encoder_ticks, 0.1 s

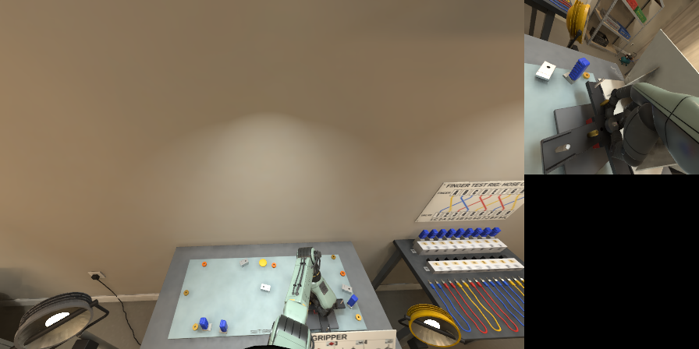R joints 18 21 57 -30 -102 115, 467 -231 86, -10 10 -99, -71 -70 0, 4, tips 8 39 129, 37 70 130, 8 53 91, -13 49 82. Torso joints 833. Base. Camera 117 6 1068, 80 5 -60, 7 -100 0
2249,2290,2694,1712,888,3354,4,8,39,129,37,70,130,8,53,91,-13,49,82,833,0,0,2048

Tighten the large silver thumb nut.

2249,2290,2694,1712,888,3354,3,14,39,128,33,69,129,8,53,92,-13,49,82,833,0,0,2048
